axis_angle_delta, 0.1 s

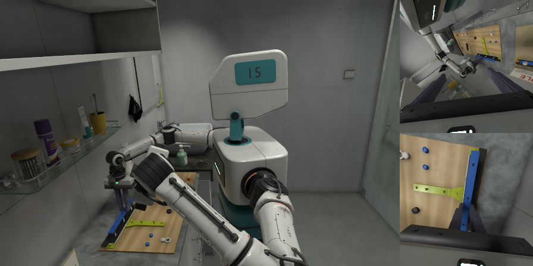R 564 -208 77, 0 0 -100, 97 -25 0, 20. L 382 168 425, 16 -86 -49, 38 51 -77, 128. Base. Camera 296 804 765, -11 -94 -33, -99 13 -7

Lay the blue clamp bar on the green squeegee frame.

right position: 0.0 0.0 -0.5; rotation: 0.13 -0.52 -0.84 0.1; gripper: 1.1
left position: 0.0 0.0 0.0
base: 0.0 0.0 0.0
